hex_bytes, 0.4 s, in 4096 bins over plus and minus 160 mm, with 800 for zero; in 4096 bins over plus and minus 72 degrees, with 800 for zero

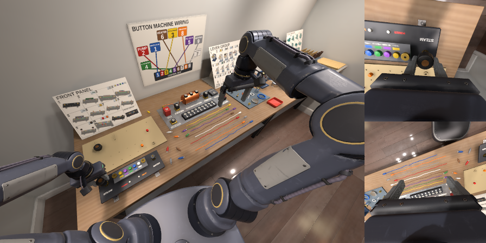R 222 348 423, 0 100 0, -95 0 -31, 110. L -382 615 165, 0 100 0, -85 0 -53, 41. Base. Camera 704, 0 75 66, 100 0 0

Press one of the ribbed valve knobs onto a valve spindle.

8047FA8008008008000008047FD7FD800800800876800800800
